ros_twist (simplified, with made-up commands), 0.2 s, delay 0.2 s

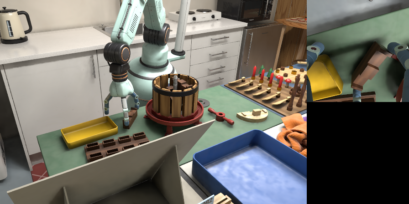R 300 -379 38, 3 3 -100, 74 67 4, 128, tips 0 -76 146, 62 32 147, -62 33 147. Base. Camera 1138 -778 576, -74 48 -47, 54 84 -1

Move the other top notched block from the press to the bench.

twist: {linear: {x: 0.017, y: 0.036, z: 0.265}, angular: {x: -0.01, y: -0.01, z: -0.37}}
gripper: {position: 0.130}
thumb: {thumb_x: 0.000, thumb_y: 0.010, thumb_z: 0.000}
index: {index_x: 0.001, index_y: 0.010, index_z: 0.000}
middle: {middle_x: -0.006, middle_y: 0.011, middle_z: -0.005}
cmd_vel: {linear: {x: 0.000, y: 0.000}, angular: {z: 0.00}}
